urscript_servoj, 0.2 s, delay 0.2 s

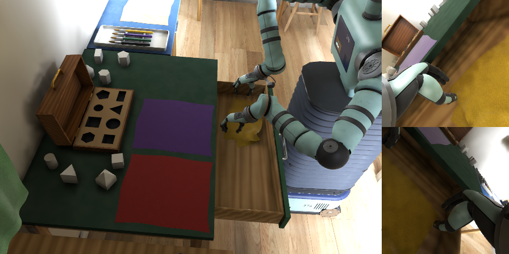R joints 110 21 -116 110 -155 85 -67, 447 -2 767, 0 -1 -100, 99 -16 1, 34, tips 13 16 104, 18 63 105, 3 63 105. L joints 49 62 -58 116 49 -72 84, 502 202 754, 1 0 -100, -99 16 -1, 33, tips 12 -17 105, 17 -62 105, 3 -63 106. Torso joints 185. Base. Camera 681 1032 1728, -1 -65 -76, -100 -4 5
servoj([1.9163, 0.3737, -2.0275, 1.9181, -2.7034, 1.4848, -1.1650]) # right
rq_move(147) # right
set_thumb([0.013, 0.016, 0.104]) # right
set_index([0.018, 0.063, 0.105]) # right
set_middle([0.003, 0.063, 0.105]) # right
servoj([0.8574, 1.0855, -1.0206, 2.0284, 0.8634, -1.2569, 1.4724]) # left
rq_move(151) # left
set_thumb([0.012, -0.017, 0.105]) # left
set_index([0.017, -0.062, 0.105]) # left
set_middle([0.003, -0.063, 0.106]) # left
set_torso([0.185])
set_base([0.000, 0.000, 0.0000])

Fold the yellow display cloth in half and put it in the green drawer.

servoj([1.8654, 0.3408, -2.0553, 1.8725, -2.7419, 1.4708, -1.1415]) # right
set_middle([0.003, 0.062, 0.105]) # right
servoj([0.8427, 1.0649, -1.0267, 2.0002, 0.8305, -1.2355, 1.4646]) # left
rq_move(147) # left
set_thumb([0.012, -0.016, 0.105]) # left
set_index([0.017, -0.063, 0.106]) # left
set_base([0.000, 0.000, -0.0001])
